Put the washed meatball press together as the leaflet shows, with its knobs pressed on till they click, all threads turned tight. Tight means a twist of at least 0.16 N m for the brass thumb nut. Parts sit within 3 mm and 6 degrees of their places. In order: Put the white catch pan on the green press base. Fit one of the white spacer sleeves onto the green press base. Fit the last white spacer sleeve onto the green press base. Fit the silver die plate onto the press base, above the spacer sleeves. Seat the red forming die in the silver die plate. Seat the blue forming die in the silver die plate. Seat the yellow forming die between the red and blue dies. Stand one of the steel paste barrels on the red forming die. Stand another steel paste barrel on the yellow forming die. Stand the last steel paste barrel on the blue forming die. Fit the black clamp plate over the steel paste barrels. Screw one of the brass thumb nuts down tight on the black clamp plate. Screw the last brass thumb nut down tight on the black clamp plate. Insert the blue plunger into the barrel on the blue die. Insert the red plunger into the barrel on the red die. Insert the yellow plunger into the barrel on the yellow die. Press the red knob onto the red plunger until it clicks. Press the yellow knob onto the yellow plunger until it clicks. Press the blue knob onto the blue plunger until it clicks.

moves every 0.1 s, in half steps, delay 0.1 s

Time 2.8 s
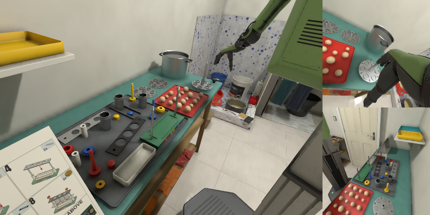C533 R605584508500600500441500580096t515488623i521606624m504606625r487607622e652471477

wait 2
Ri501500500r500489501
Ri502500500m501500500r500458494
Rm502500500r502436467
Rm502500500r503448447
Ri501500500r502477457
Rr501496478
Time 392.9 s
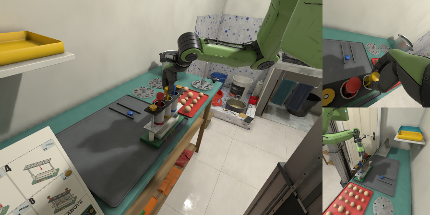C533 R514580409498600498476501597021t515527624i524562625m506563625r490543556e594537402

Rt505534486i496481493m499484493
R500506500500496500500t505535485i496481492
R500510500500492500500t504529490i497483494m499486495r500500499
R501514499500490500500t503527491m500487495
R501518501500490500500t503531488i498482493m500486494
R501524504499490499500t503535486i498480492m500484493
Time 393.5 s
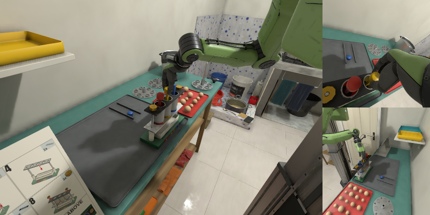C533 R514581408497600498472501596020t516527624i523562625m506562624r490543555e595536403

R501526504499490499500t503537484
R501524504i498481493
Rt502537484
hold
hold
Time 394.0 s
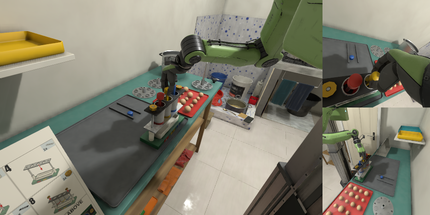C533 R514582408497600499466500594019t518527624i525560625m507562623r490543555e597535404

R501510504499500499500t500519494i498491497m499492497
R500502500500500500500t501500500i499500500m500499500
R499500501t500499500i500502500m500501500
Rt500498500i500503500m500502500
R501494499500506500500t500498499i500504500m500504500
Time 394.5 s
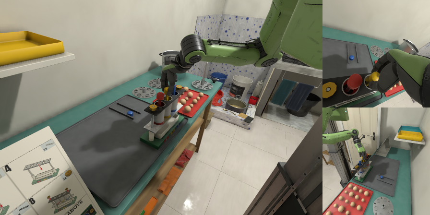C533 R514581408496600499465500594023t518524624i525562625m507562623r490543555e597535404

R500486497500512500500t499494500i500510500m500509501r500499503
R499476499500520500500t498492500i500512500m500512501r500498506
R500470500500524500500t498495500i499509500m500510501r500497507
R500466500500526500500t498498500m500504501r500498506
R500466500500524500500r500500505
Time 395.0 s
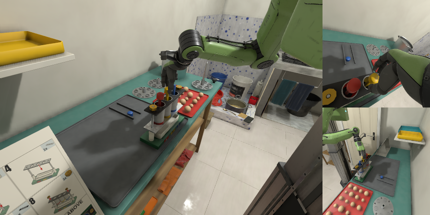C533 R514577408496600499477500597042t516517624i525574625m507575624r490541560e593537403

R500466500501520499500
R500468500503514500500
R500480500r500500501
R500492500
hold
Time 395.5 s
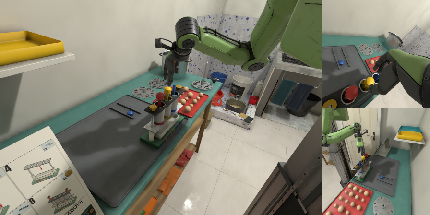C533 R514569408496600501493499600043t515517624i524575625m507575625r490541565e587539403

hold
hold
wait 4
B500500503
B501500512
R500500497 B503500526
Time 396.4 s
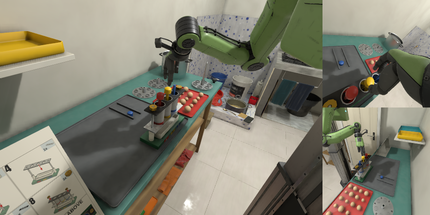C533 R513569408496600501492499600043t515517624i524575625m507575625r490540566e587539403

R497500497 B505500541
B506500554
B507500563
R499500498500500500500 B508501571
R499500498 B509501576
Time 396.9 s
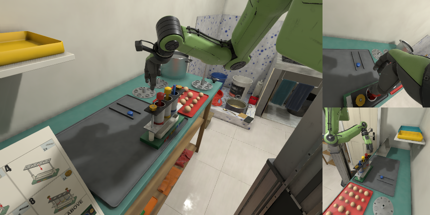C533 R494569394496600500475499597043t515517624i524575625m507575625r490540566e570539403

B509501579
B509501578
B509501576
B508501571
B507500562
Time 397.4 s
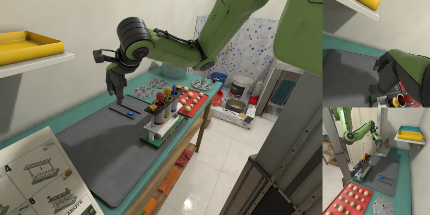C533 R468569366496600498449499586043t515517624i524575625m507575625r490540566e539539395

B506500552
B505500540
R502500502 B503500528
R502500502 B501500513
hold
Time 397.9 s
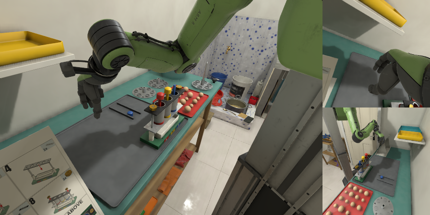C533 R458569348496600498436499577043t515517624i524575625m507575625r490540566e521539387

hold
R502500502
hold
hold
hold
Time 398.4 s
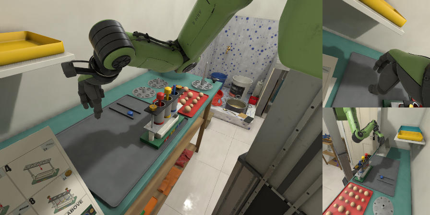C533 R458569349496600498436499577043t515517624i524575625m507575625r490540566e521539387

hold
hold
R500508500e500508500
R500522500e500522500
R500538500e502536500
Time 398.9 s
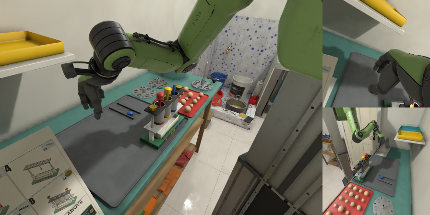C533 R458571349496600498436499577043t515517624i524575625m507575625r490540566e521539387

R500544500e500544500
R500540498e498544498
R502526498e498532498
hold
hold
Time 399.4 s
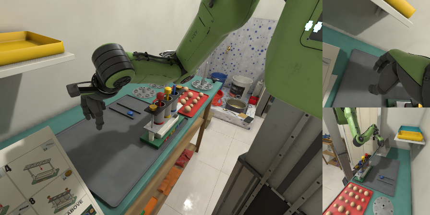C533 R458580349496600498436499577043t515517624i524575625m507575625r490540566e521549387

R500498500
hold
hold
R494520515502500502500
R486542530
R484560547504500501500
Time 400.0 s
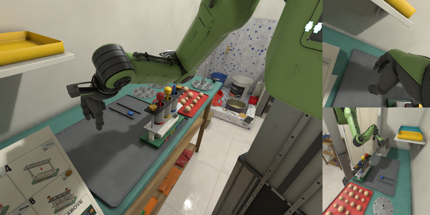C533 R458581350496600498436499577043t515517624i524575625m507575625r490540566e522548388

R486566557504500501500
R489570566505500503500
R492570572
R496568575502498502500
R501566581502496502500
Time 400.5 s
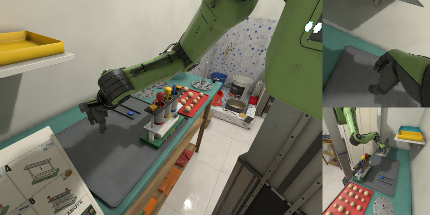C533 R454598365494600502436495577043t515517624i524575625m507575625r490540566e526541397

R508560584502496502500
R512556587
R515550589502498500500
R517544591502496500500
R519538592500496498500
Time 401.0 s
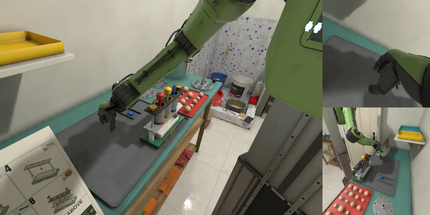C533 R456614387494600503435493575043t515517624i524575625m507575625r490540566e528530405

R524532596500496498500
R526526595500496498500
R528520597499496496500
R527512591497496496500
R526506585497496496500
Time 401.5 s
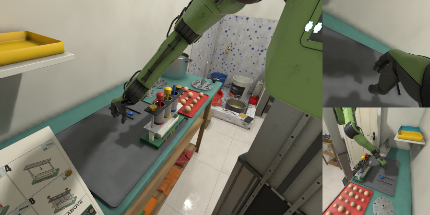C533 R463622411496600503431495573043t515517624i524575625m507575625r490540566e528520411

R522502574497496496500
R521500562499498496500
R517496550499498496500
R514494540
R507496521
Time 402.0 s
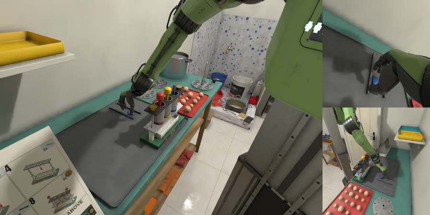C533 R468623430499600500429499571043t515517624i524575625m507575625r490540566e526512414

R503498508500500500500
R500500500
hold
hold
hold
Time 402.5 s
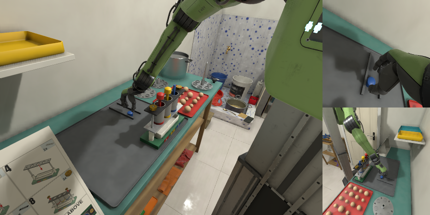C533 R469622433500600500429500570043t515517624i524575625m507575625r490540566e525511414

hold
R502512500500498500500
R504526499500496500500
R504536499500496500500
R500534500500496500500
R500530500500496500500
